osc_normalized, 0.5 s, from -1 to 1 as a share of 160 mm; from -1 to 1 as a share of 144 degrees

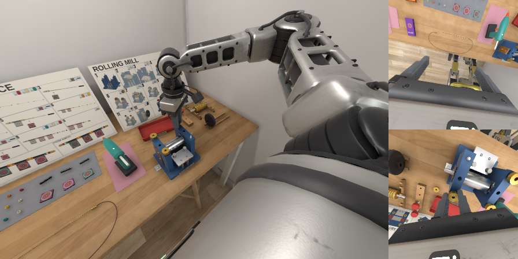R 415 -233 133, 0 0 -100, -55 84 0, 22. L 342 207 352, 0 0 -100, 0 -100 0, 110. Base. Head -40 46. Camera 102 -52 464, 53 -45 -72, -64 -77 0

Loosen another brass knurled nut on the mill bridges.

[0.000, -0.002, 0.001, 0.000, 0.000, -0.323, 0.35, 0.000, 0.000, 0.000, 0.000, 0.000, 0.000, -1.00, 0.000, 0.000, 0.000, 0.000, 0.000]
